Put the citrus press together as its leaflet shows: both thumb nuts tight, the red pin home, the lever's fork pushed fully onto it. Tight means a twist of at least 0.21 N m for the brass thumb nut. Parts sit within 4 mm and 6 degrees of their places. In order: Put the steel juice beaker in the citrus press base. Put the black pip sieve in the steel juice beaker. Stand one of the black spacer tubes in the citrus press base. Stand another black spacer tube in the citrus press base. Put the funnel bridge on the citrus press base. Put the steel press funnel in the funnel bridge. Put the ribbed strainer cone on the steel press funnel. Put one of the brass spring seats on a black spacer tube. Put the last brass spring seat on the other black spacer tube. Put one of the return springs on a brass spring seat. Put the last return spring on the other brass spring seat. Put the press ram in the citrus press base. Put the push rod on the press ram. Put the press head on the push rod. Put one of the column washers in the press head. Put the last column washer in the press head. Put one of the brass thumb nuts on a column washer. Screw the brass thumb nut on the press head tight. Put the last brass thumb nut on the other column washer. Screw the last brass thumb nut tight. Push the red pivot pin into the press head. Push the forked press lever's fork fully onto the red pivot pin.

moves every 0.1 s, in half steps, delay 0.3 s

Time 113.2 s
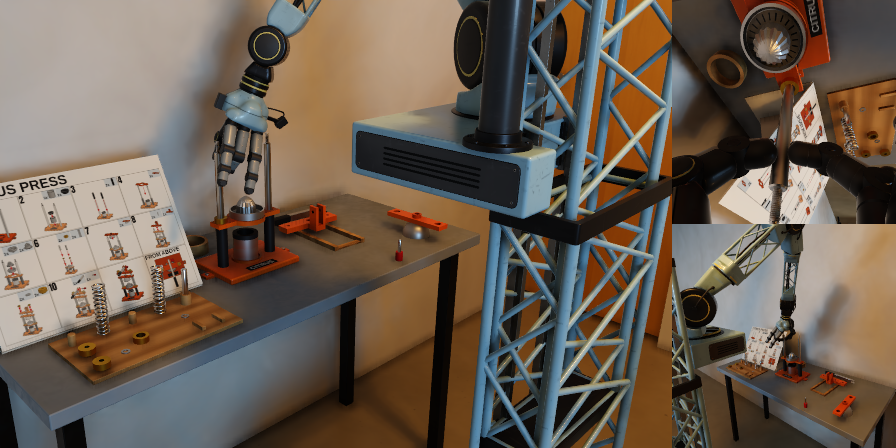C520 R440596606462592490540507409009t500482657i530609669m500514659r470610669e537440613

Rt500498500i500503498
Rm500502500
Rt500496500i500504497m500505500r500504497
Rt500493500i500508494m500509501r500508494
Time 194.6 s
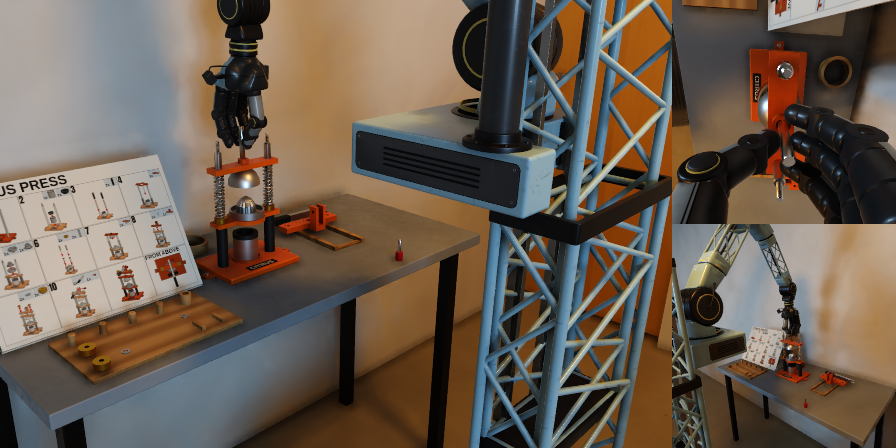C520 R451581617496600504429495570008t500485676i530509677m500516679r470507678e509421568

R503504500
R503506500
R503506500
hold
hold
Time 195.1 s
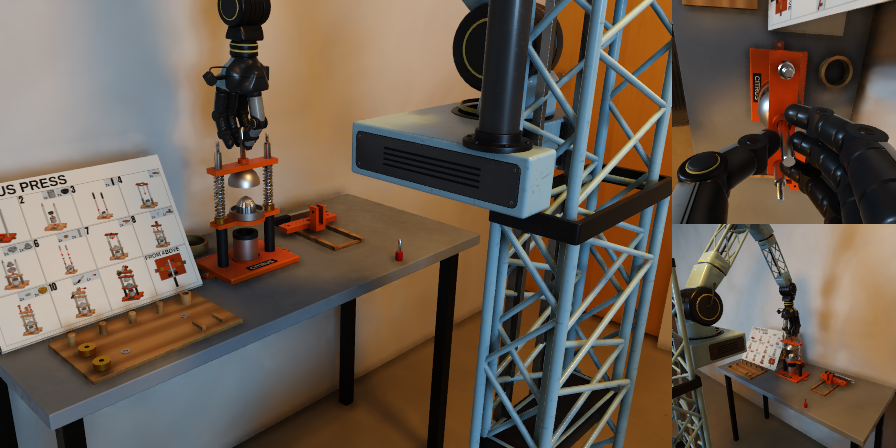C520 R451582617496600504429495570008t500485676i530509677m500516679r470507678e509422568

R500500500
hold
Rt500503499m500495498
Rt500501500m500498500
Rt500499500m500501500
Ri500501500r500501500
Rt500499500i500502500r500502500
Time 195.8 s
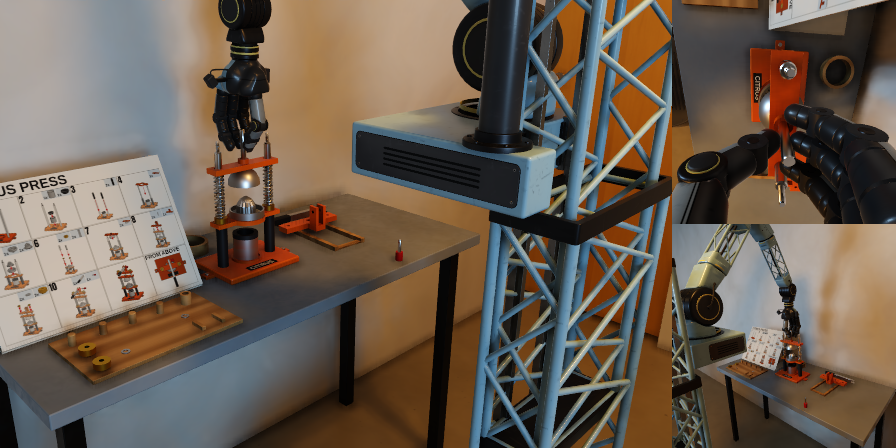C520 R451583617496600504429495570009t500484676i530509677m500516679r470507678e509422569

Rt500499500m500501500
Rt500496500i500504500m500503500r500504500
Rt500493499i500508500m500506499r500509500
Rt500491499i500512500m500508499r500514500
Ri500510501
Rt500496500i500507501m500502500
hold
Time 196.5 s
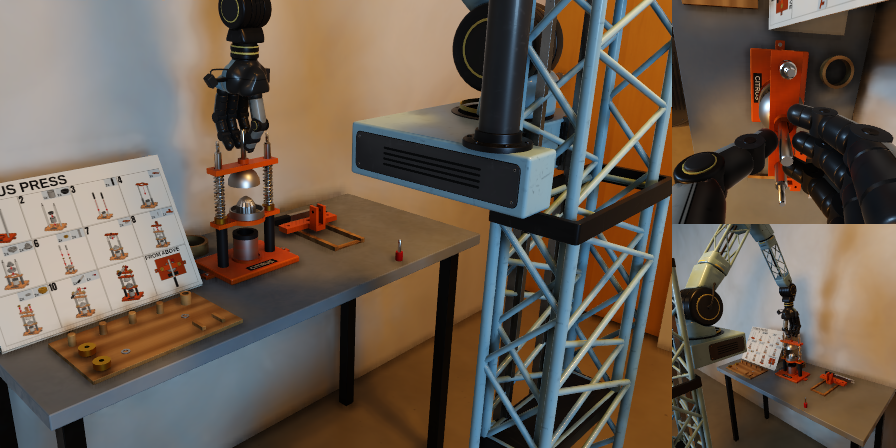C520 R451583617496600504429495570016t500481676i530513677m500520679r470511677e509422569

hold
hold
R500470500t500496500i500504500m500503500r500504501
R503444502t500493500i500507500m500507500r500508501
